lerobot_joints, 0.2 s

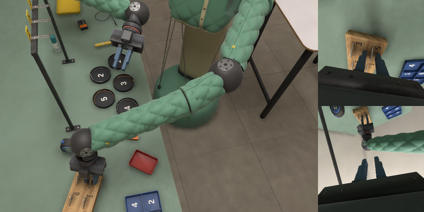R joints 96 42 -90 130 -156 76 -98, 759 -39 1171, 93 21 -31, -24 97 -5, 20. L joints 90 9 -101 50 83 -73 62, 1075 14 896, 25 8 -96, -31 95 0, 24. Torso joints 644. Camera 1231 341 1853, -49 -23 -84, -48 88 4
{"right_j1.pos": 95.6, "right_j2.pos": 42.1, "right_j3.pos": -89.8, "right_j4.pos": 129.7, "right_j5.pos": -156.0, "right_j6.pos": 75.7, "right_j7.pos": -98.3, "right_grip.pos": 18, "left_j1.pos": 89.6, "left_j2.pos": 8.9, "left_j3.pos": -101.4, "left_j4.pos": 49.7, "left_j5.pos": 83.1, "left_j6.pos": -72.9, "left_j7.pos": 61.7, "left_grip.pos": 22, "t1.pos": 644.0}

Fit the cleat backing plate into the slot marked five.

{"right_j1.pos": 95.6, "right_j2.pos": 42.1, "right_j3.pos": -89.8, "right_j4.pos": 129.7, "right_j5.pos": -156.1, "right_j6.pos": 75.7, "right_j7.pos": -98.3, "right_grip.pos": 18, "left_j1.pos": 90.5, "left_j2.pos": 9.5, "left_j3.pos": -100.9, "left_j4.pos": 51.3, "left_j5.pos": 83.0, "left_j6.pos": -73.9, "left_j7.pos": 62.3, "left_grip.pos": 22, "t1.pos": 644.1}
